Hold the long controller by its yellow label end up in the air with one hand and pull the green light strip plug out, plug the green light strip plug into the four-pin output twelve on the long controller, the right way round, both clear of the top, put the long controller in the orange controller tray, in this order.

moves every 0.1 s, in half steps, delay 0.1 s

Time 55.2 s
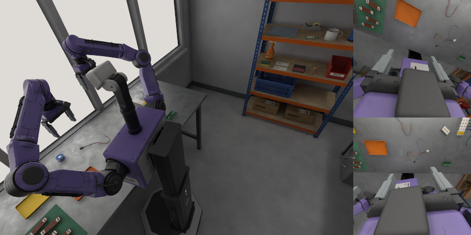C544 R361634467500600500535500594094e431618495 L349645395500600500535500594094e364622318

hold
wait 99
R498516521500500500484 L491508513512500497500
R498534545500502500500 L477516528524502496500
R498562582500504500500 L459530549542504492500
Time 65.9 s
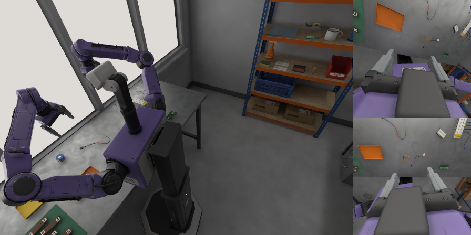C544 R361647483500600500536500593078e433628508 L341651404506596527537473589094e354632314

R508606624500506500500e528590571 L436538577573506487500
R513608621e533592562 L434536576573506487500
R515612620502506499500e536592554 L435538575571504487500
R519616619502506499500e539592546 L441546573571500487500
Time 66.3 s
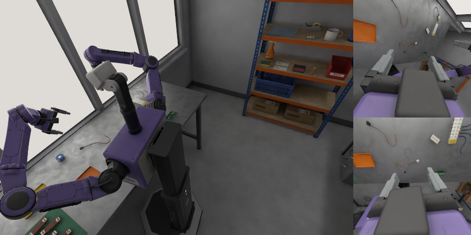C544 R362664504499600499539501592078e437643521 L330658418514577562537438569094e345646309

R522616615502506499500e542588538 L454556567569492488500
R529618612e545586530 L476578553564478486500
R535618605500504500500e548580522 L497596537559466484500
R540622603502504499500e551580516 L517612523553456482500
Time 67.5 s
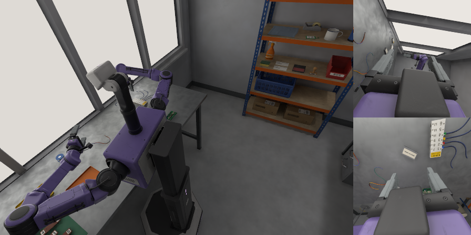C544 R377717550500600500546500589078e457675530 L329696434482505598503400505094e343663302

R557628586500504500500 L504518500
R559628585500504500500
R558622579503504501500
R549602565503504501500
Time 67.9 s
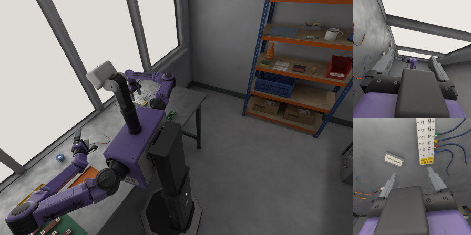C544 R386738564500600499548501588078e462680529 L330701434475500597500400500094e340666305

R536574550
R520542528
hold
hold
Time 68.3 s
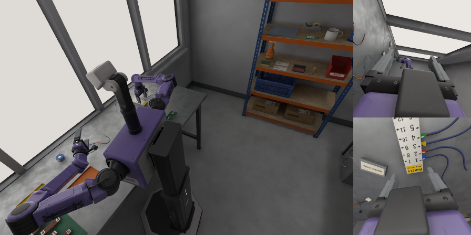C544 R393752573500600500550500587078e462681529 L330701434475500597500400500094e340666304

hold
hold
hold
hold
hold
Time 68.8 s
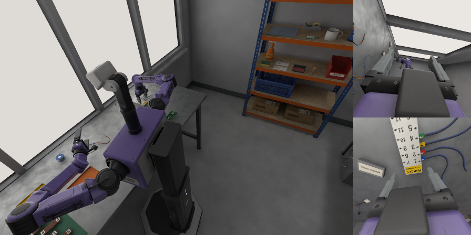C544 R393753573500600500550500587078e462681528 L330701434475500597500400500094e340666305

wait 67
R501520502
R503540503
R503558503
R503562503
R501554502
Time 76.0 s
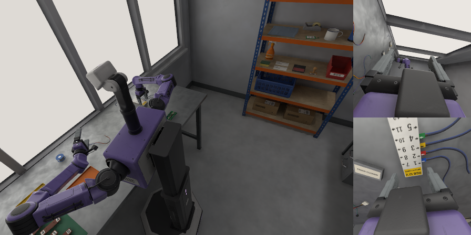C544 R393758574500600500550500587078e461681529 L330701434475500597500400500094e340666305

R502542499500502500500
R500524500
hold
hold
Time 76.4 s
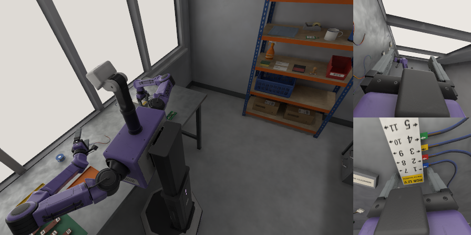C544 R394765574500600500550500587078e458681529 L330701434475500597500400500094e340666305

R500500500500500500490
hold
hold
hold
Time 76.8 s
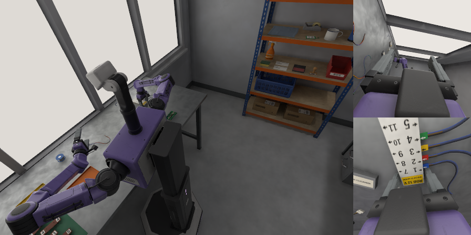C544 R394766574500600500550500586068e458681529 L330701434475500597500400500094e340666305

R500500500500500500460
R500500500500500500460
R500500500500500500490
R500500500500500500490
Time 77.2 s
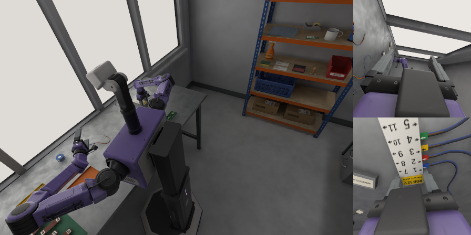C544 R394766574500600500550500586055e458681530 L330701434475500597500400500094e340666305

R500500500500500500490
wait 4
R499474498 L500500500500500500460
R499444498501496502500 L500500500500500500460
R496400495501484502500 L500500500500500500460
R496372491500468500500 L501498497500500500468
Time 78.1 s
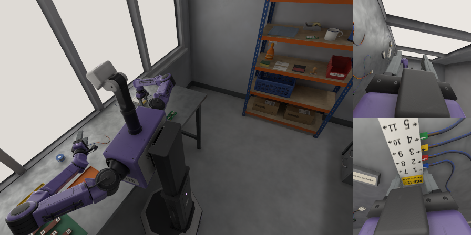C544 R393761574500600500549500587055e459681529 L330701434475500597500400500053e340666305

R489360485500444500500
R484364479500424500500
R477378469500408500500
R468388459499402498500
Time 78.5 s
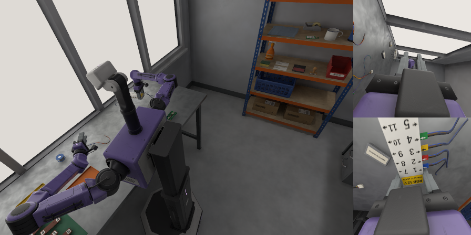C544 R392739571499600500520500598055e464681528 L330701434475500597500400500022e340666304

R462398451501398497500 L500500500
R457406445502398499500
R451418435500398500500
R445428426500400500500
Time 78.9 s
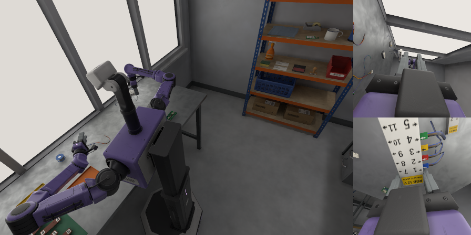C544 R386723564500600500463500593055e462679529 L330701434475500597500400500022e340666304

R437438419500400500500
R432444414500400500500
R429452407500400500500
R424456401498402501500
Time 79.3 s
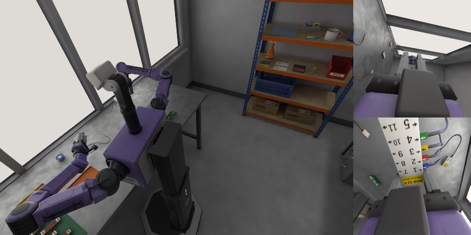C544 R375712550500600501418500558055e456674530 L330701434475500597500400500022e340666304

R420464391498402501500e435466501
R416470387498402501500
R411476382500400500500
R408478379500400500500
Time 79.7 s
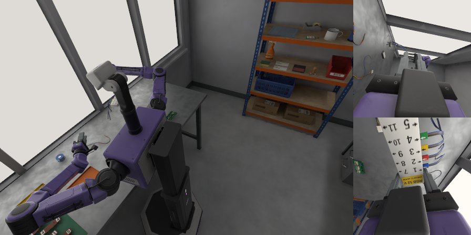C544 R362707533500600500400500504055e446668530 L330701434475500597500400500022e340666304

R404482377498404501500
R403486373498406501500e397474477
R402490371498410501500e389482469
R402492371498412501500e386492462
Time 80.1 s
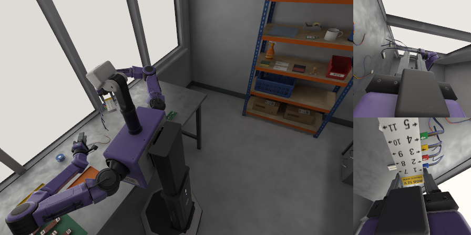C544 R346704513501600501413501451055e430661527 L330701434475500597500400500022e340666304

R402494371498414501500
R402496371499416503500
R402496371499420503500
R402498371499422503500
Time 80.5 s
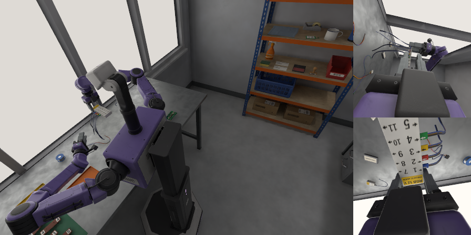C544 R330703492501600501447501415055e410660520 L330701434475500597500400500022e340666305

R403498373498424501500e389512410
R403498373498426501500e392520398
R401498374499428503500
R404500377499430503500
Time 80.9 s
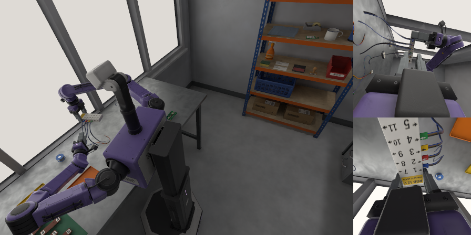C544 R316703473501600500484500401055e392660506 L330701434475500597500400500022e340666305

R416500393501440502500
R435500415501454502500
R460498450501472502500
hold
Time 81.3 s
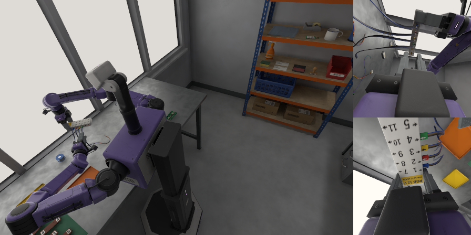C544 R301703454501600500520500402055e378663485 L330701434475500597500400500022e340666305

hold
hold
hold
hold
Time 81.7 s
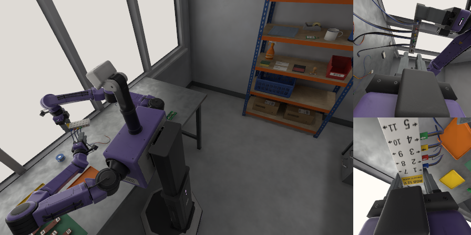C544 R299703452500600500526500403055e376663480 L330701434475500597500400500022e340666305

hold
hold
hold
hold
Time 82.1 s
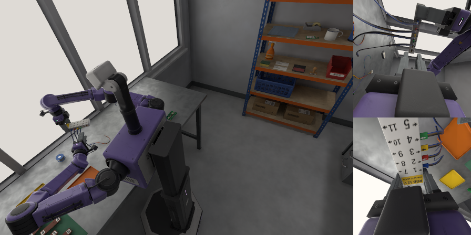C544 R299703452500600500526500403055e376663480 L330701434475500597500400500022e340666304

hold
hold
hold
hold
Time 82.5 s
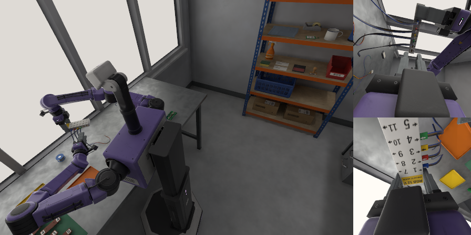C544 R299703452500600500526500403055e376663480 L330701434475500597500400500022e340666304

hold
hold
hold
hold
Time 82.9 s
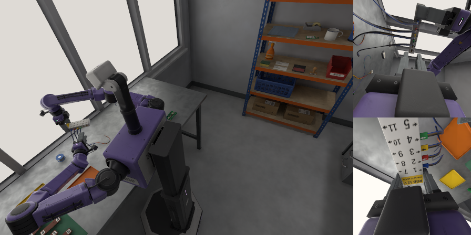C544 R299703452500600500526500403055e376663480 L330701434475500597500400500022e340666304

hold
hold
hold
hold
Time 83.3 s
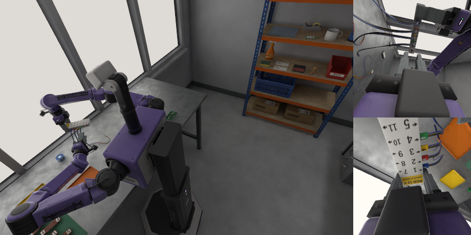C544 R299703452500600500526500403055e376663480 L330701434475500597500400500022e340666305

hold
hold
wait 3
L499500518
L498498534500498500500
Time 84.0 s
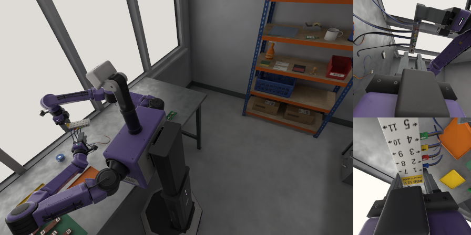C544 R299703452500600500526500403055e376663480 L330701434475500597500400500022e340666305

L496498548
L492496554
L489498553
L487498550
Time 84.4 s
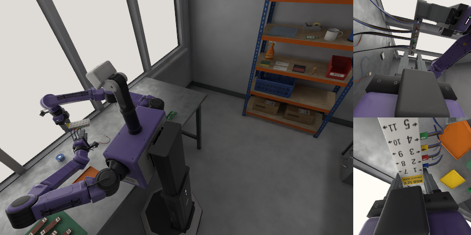C544 R299703452500600500526500403055e376663480 L329700441474500597500400500022e336664312

L480498544
L471498537
L468498526
L471500513
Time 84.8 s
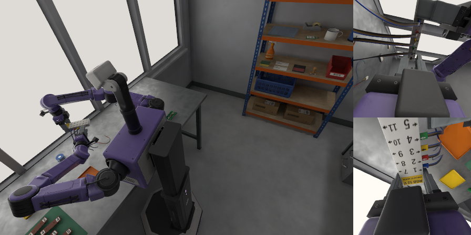C544 R299703452500600500526500403055e376663480 L326700448474500597500400500022e333663320

L482502504
L491500500
hold
L500500500500500500494
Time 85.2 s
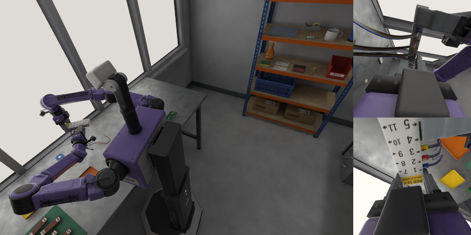C544 R299703452500600500526500403055e376663480 L322700450474500597500400500022e333663322

hold
hold
hold
L500498500500500500484
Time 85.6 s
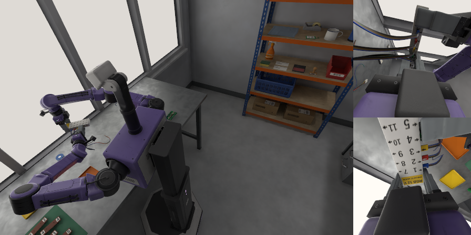C544 R299703452500600500526500403055e376663480 L322700450474500597500400500016e333663322

hold
hold
hold
R502500499
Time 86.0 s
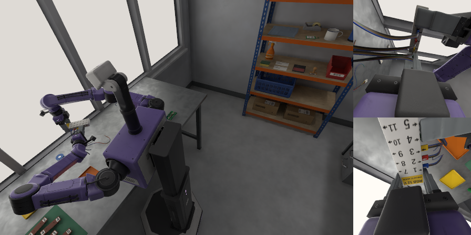C544 R299703452500600500526500403055e376663480 L322700450474500597500400500003e333663322

hold
hold
hold
hold
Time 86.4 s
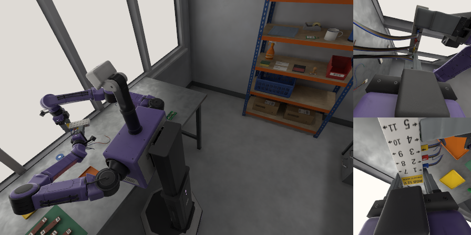C544 R299703452500600500526500403055e376663480 L322700450474500597500400500003e333663322

L500500500
hold
hold
hold
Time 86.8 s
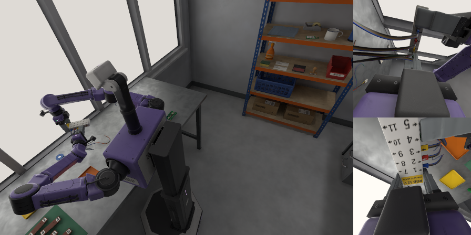C544 R299703452500600500526500403055e376663480 L322700450474500597500400500003e333663322

hold
L501498497
L502498495
L503498492500502500500
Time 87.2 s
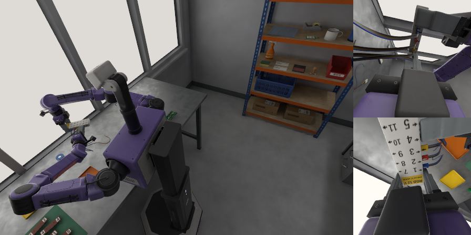C544 R299703452500600500526500403055e376663480 L322700450474500597500400500003e333663322

L504500489
L504500485
L507500481
L507500477500498500500e508504474
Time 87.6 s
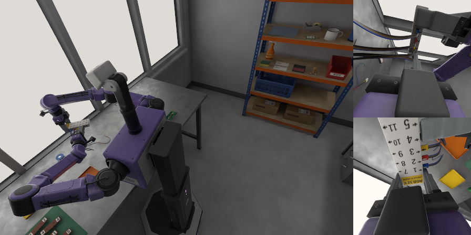C544 R299703451500600500525500403055e376663480 L322700449475500597500400500003e333663320

L509498476e508506474
hold
L505498491
hold
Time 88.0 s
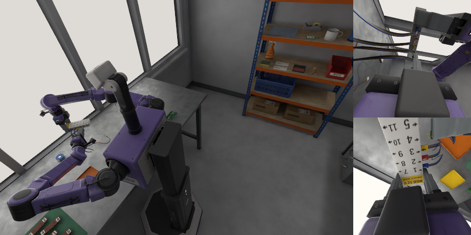C544 R299703452500600500526500403055e376663481 L323700445474500597500400500003e335664316

hold
hold
L500500500
hold
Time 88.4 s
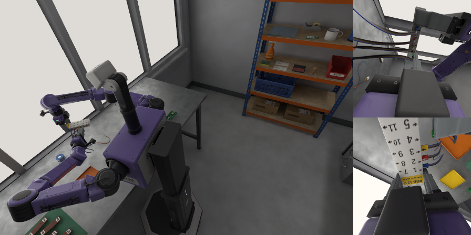C544 R299703452500600500526500403055e376663481 L323700445474500597500400500003e335664316

hold
hold
hold
hold
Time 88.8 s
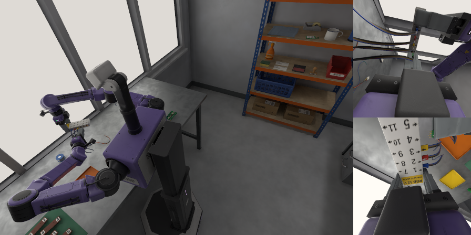C544 R299703452500600500526500403055e376663481 L323700445474500597500400500003e335664316

hold
hold
hold
hold
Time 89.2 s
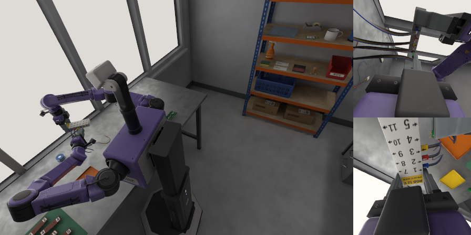C544 R299703452500600500526500403055e376663481 L323700445474500597500400500003e335664316

hold
hold
hold
hold
hold
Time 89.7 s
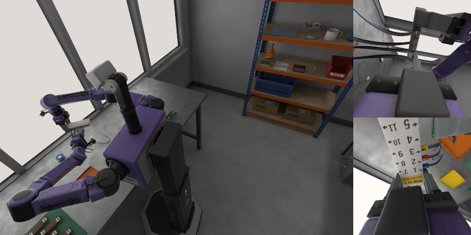C544 R299703452500600500526500403055e376663481 L323700445474500597500400500003e335664316

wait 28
R502498504500502500500 L501500497
R501498522500516500500 L506500484
R504498547500534500500e510502526 L508500470
R506498581500560500500 L510500465
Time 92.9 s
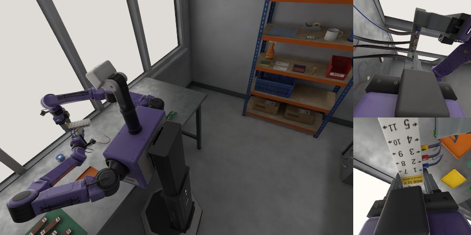C544 R299703453500600500522500402055e376663481 L324700444474500597500400500003e335664316

R509498608500578500500 L508498470
R513498621500592500500 L508500483
R516500622499596498500
R518498613499598498500e529492550 L502500499
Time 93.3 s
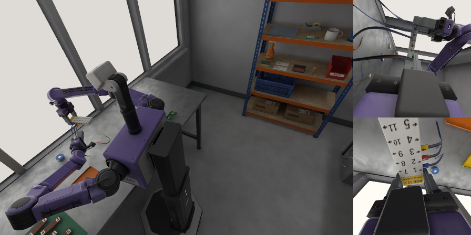C544 R300703470499600500478500403055e380662489 L325700439474500597500400500003e337665310

R520498603499598498500
R525498588502598499500
R529498574502596499500
R535498559502596499500
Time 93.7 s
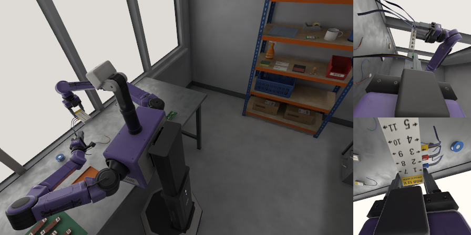C544 R304703487500600500429500430055e385660498 L325700439474500597500400500003e337665310

R540498544500598500500
R545498526499598498500e546478538
R550498508499598498500e547476536
R554498489499598498500e547472531
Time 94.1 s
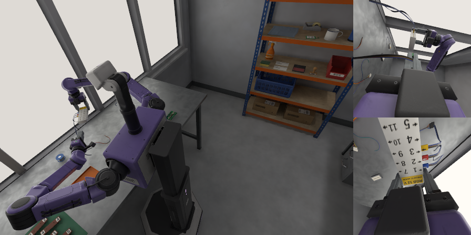C544 R310702494499600500402500479055e392656504 L325700439474500597500400500003e337665310

R560498473499598498500
R565498455499598498500 L496500502500498500500
R570498442497598499500 L494500505
R573498429497598499500e550452508 L486500513
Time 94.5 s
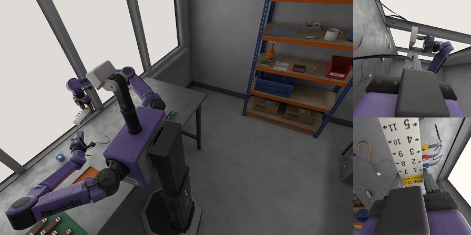C544 R320702489500600501406500534055e400650509 L325700439474500597500400500003e337665310

R577498419497598499500e547450503 L481500517500498500500
R579498407499598498500e542448492 L479502521
R579498403499596498500e538442483 L479502521500496500500
R570498413499582498500e531448477 L476502520
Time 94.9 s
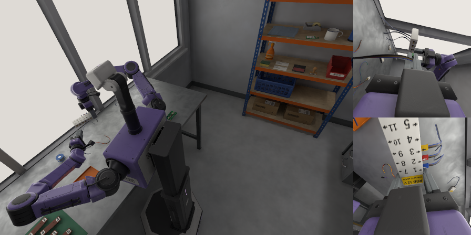C544 R332702476500600500439500579055e408642510 L322700442473500596500400500003e336665313

R555498429499564498500e526456479 L478500519
R535498456500538500500 L480500518
L485500516498498501500
R504500494500506500500
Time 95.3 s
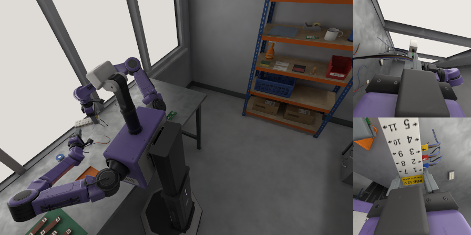C544 R341702465500600500470500595055e413634506 L318700445472500596500400500003e334665316

L495502504
hold
hold
hold
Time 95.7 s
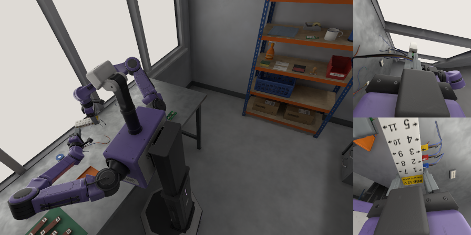C544 R341703465500600500472500596055e413634506 L317701446471501596500400501003e334664318

hold
hold
hold
hold
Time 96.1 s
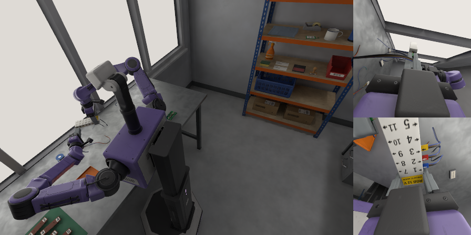C544 R341703465500600500471500596055e413634506 L317701446471501596500400501003e334664318

hold
hold
hold
hold
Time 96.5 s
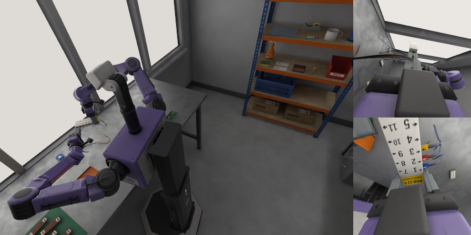C544 R341703465500600500471500596055e413634506 L317701446471501596500400501003e334664318

hold
hold
hold
hold
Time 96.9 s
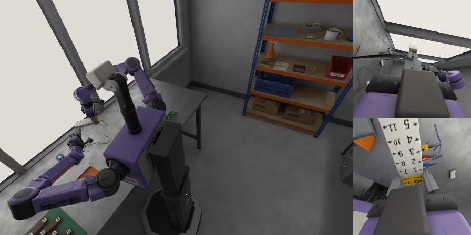C544 R341703465500600500471500596055e413634506 L317701446471501596500400501003e334664318

hold
hold
hold
hold
